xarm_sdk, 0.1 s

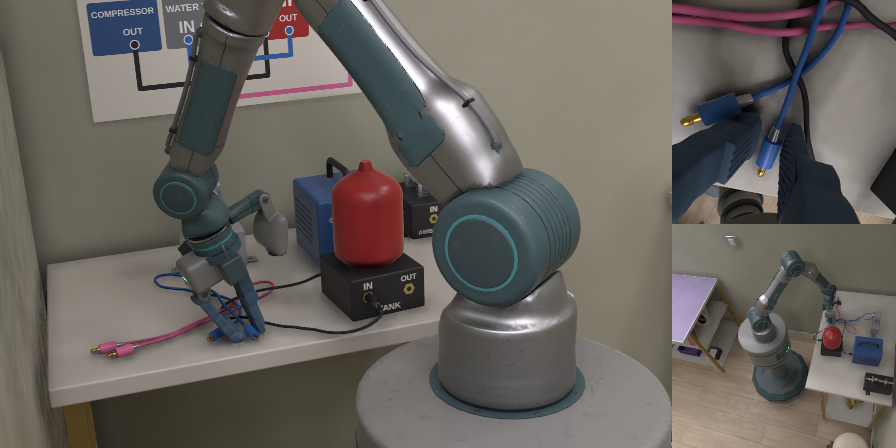R 331 342 15, 18 -26 -95, 52 -79 32, 20. Base. Camera -913 107 606, 94 8 -33, 6 -100 -5
arm.set_servo_cartesian([331.5, 341.8, 14.8, 161.2, -0.5, 33.6])
arm.set_gripper_position(192)
base.move(0.0, 0.0, 0.0)

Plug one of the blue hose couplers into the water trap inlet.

arm.set_servo_cartesian([333.2, 343.0, 14.5, 161.1, -0.6, 33.6])
base.move(-0.1, -0.1, 0.0)
